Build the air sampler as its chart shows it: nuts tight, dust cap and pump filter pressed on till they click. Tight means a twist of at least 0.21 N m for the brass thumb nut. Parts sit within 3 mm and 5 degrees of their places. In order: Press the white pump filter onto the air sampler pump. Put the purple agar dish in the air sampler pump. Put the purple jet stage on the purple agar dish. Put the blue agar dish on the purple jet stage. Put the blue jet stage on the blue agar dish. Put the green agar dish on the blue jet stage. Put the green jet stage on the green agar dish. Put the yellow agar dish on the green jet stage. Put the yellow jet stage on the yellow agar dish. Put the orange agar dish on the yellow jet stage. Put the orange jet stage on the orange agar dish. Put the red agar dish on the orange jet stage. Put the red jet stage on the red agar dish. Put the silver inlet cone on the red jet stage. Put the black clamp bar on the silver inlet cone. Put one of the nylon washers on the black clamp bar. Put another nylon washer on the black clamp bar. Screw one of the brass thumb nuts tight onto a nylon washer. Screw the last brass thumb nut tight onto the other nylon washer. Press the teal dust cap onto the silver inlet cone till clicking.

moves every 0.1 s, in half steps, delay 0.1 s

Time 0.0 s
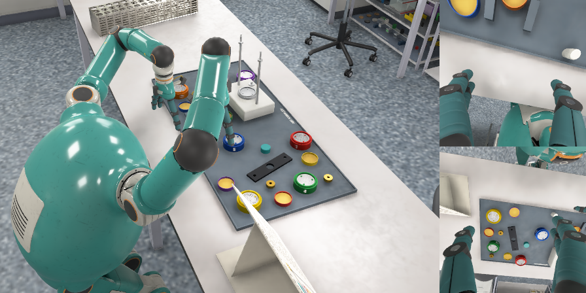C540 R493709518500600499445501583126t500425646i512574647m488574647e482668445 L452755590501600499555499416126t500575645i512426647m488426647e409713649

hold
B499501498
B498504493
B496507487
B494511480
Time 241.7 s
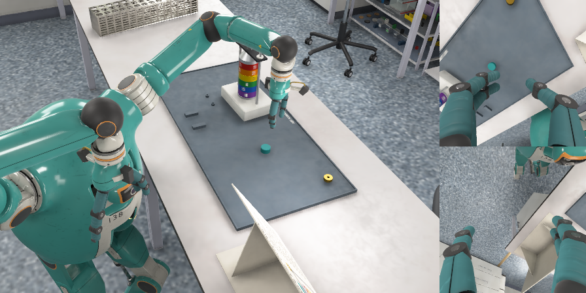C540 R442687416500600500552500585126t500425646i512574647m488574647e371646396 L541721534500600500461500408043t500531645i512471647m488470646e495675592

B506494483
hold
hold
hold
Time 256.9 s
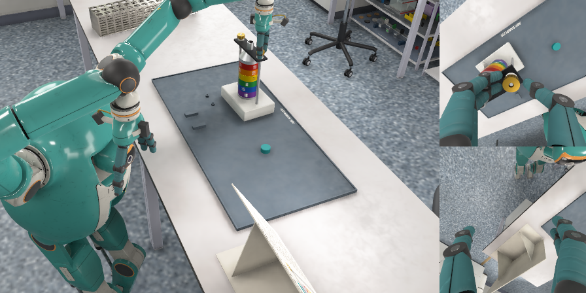C540 R447686453500600499533501594126t500425646i512574647m488574647e382646418 L534707618501600501503500400034t500526645i512475646m488475646e463673633

L503500501500384500500
L501500502500382500500e496492498
L501502502500382500500
L501500502502384499500
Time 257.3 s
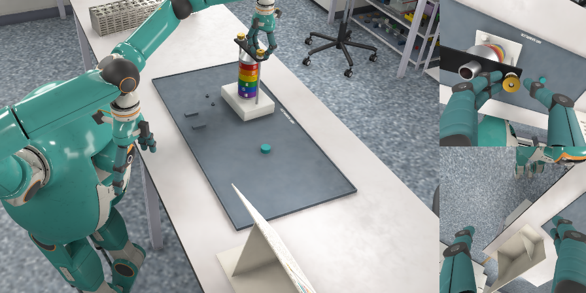C540 R447686453500600499533501594126t500425646i512574647m488574647e382646418 L534707618501600500579499439035t500527646i512475646m488475646e463672633

L499502503500382500500
L499500503500382500500
L499500503500382500500
L498500501500382500500e497494499
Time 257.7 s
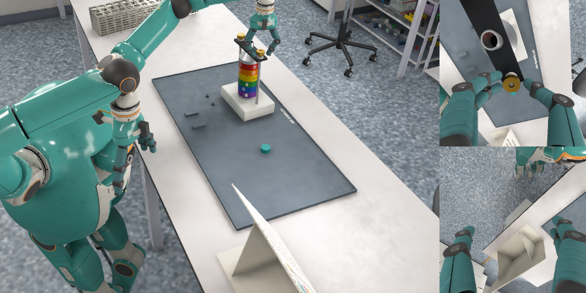C540 R447686453500600499533501594126t500425646i512574647m488574647e382646418 L534707619501600500597499523035t500527646i512475646m488475646e463672633

L497500502500384500500
L498498501500384500500
L498502501500382500500
L497500499500382500500
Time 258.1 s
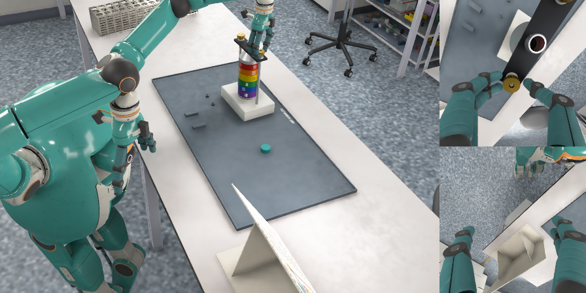C540 R447686453500600499533501594126t500425646i512574647m488574647e382645418 L534707619501600500544499590035t500527646i512475646m488475646e463672634

L497500499500382500500e497494499
L497500499500384500500
L499500498500384500500
L499500498500382500500
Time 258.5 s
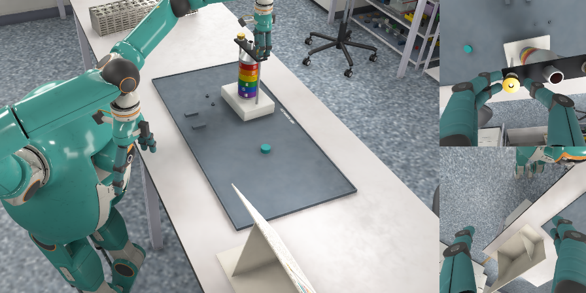C540 R447686453500600499533501594126t500425646i512574647m488574647e382645418 L533707619501600501458500591035t500527646i512475646m488475646e462671634

L501500497500390500500
L499500498500432500500
L500500500500476500500
hold
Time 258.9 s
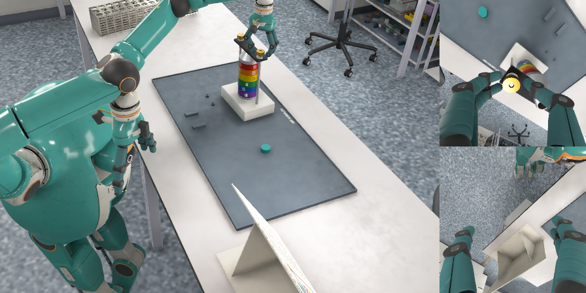C540 R447686453500600499533501594126t500425646i512574647m488574647e382645418 L533707619501600501412500548035t500527646i512475646m488475646e462671634

L500500500
Lt500496500i500504500m500503500
L501500502t500488500i500511500m500511500
L504500502500504500500t500488500i500511500
L503500501500516500500t500495500i500504500m500504500
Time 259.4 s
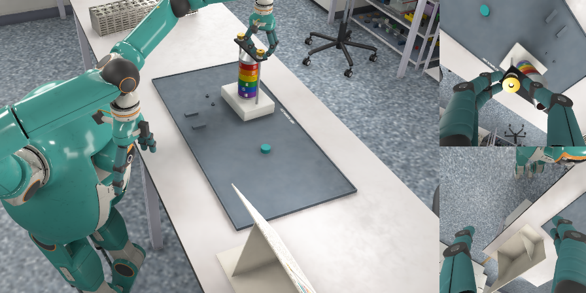C540 R447686453500600499533501594126t500425646i512574647m488574647e382645418 L533707619501600501412500548023t500520646i512480647m488480646e462671633

L501500502500534500500t500494497i500504498m500503498
L501502502500568500500t500484492i500511495m500510496e499496498
L501500502500600500500t500476487i500518492m500517493
L501498502500614500500
